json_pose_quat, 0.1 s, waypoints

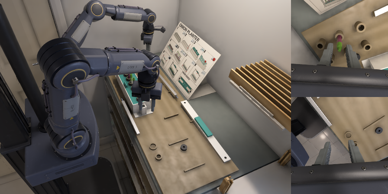R 382 -179 213, -1 0 -100, 86 -51 0, 38. L 616 361 123, 0 0 -100, -50 -87 0, 28. Base. Camera 144 -745 854, 28 67 -69, 93 -38 0
{"right": {"position": [0.382, -0.179, 0.213], "rotation": [0.000, -0.870, -0.494, 0.003], "gripper": 0.038}, "left": {"position": [0.616, 0.361, 0.123], "rotation": [0.001, 0.966, -0.258, -0.001], "gripper": 0.028}, "base": [0.000, 0.000, 0.000]}

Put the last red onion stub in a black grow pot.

{"right": {"rotation": [0.000, -0.867, -0.499, 0.002]}, "left": {"position": [0.616, 0.361, 0.097], "rotation": [0.001, 0.966, -0.258, 0.000]}, "base": [0.001, 0.001, 0.000]}
